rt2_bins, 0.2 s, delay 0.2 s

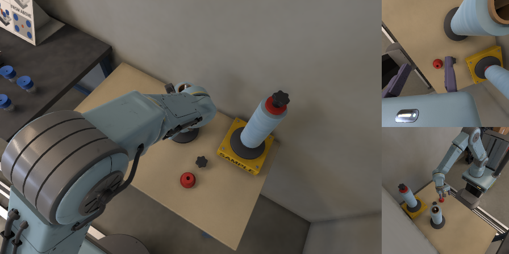R 610 -8 1025, 20 30 -93, 96 -24 13, 72. Camera 304 -171 1648, 43 18 -88, 50 -86 7

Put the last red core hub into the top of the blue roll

0 118 112 103 149 120 111 0
